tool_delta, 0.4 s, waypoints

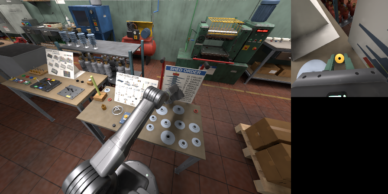R 183 743 676, -42 81 41, 70 0 71, 29. Base. Head -62 45. Camera 763, 0 71 71, 100 0 0

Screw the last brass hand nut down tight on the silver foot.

R518493463500499501471 B500500500
